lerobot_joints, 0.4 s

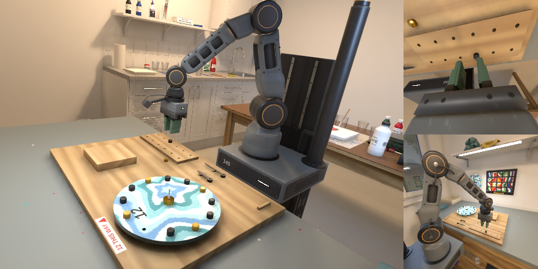R joints 36 8 127 1 44 -36, 339 -198 91, 1 1 -100, -1 -100 -1, 26. Torso joints 486. Base. Camera 858 517 393, -64 -69 -33, -75 65 12
{"j1.pos": 35.7, "j2.pos": 8.4, "j3.pos": 127.3, "j4.pos": 1.0, "j5.pos": 44.5, "j6.pos": -36.0, "grip.pos": 27, "t1.pos": 486.2, "forward.pos": 0.0, "left.pos": 0.0, "turn_left.pos": 0.0}

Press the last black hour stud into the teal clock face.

{"j1.pos": 37.9, "j2.pos": 12.2, "j3.pos": 128.0, "j4.pos": 0.4, "j5.pos": 40.0, "j6.pos": -37.8, "grip.pos": 27, "t1.pos": 486.2, "forward.pos": 0.0, "left.pos": 0.0, "turn_left.pos": 0.0}
